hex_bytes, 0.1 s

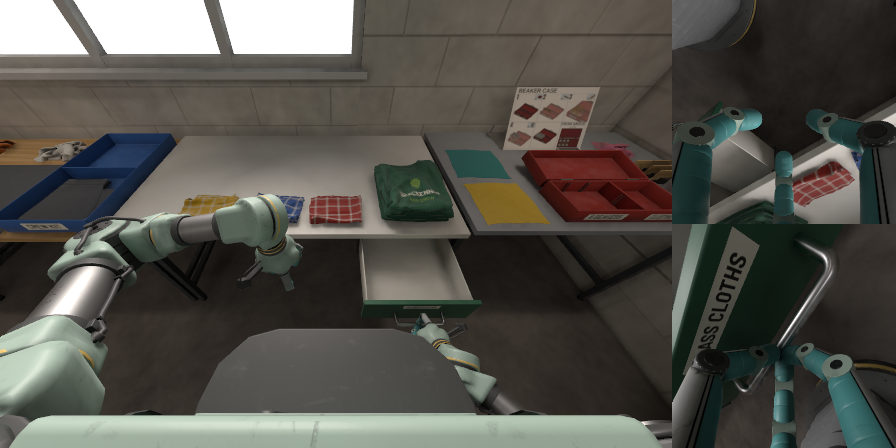R 273 777 227, 0 80 59, 1 59 -80, 0, tips 0 -13 143, 6 3 146, -4 3 146. L -130 517 290, 0 99 14, -99 -2 13, 48, tips 0 32 146, 28 -16 146, -28 -16 147. Base. Head 0 49. Camera 1502, 0 75 66, 100 0 0

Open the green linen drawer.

7FF8167F0800800800C0E800800800800800800800800800800800800800800800AA3800800800800800800800800800800800800800800
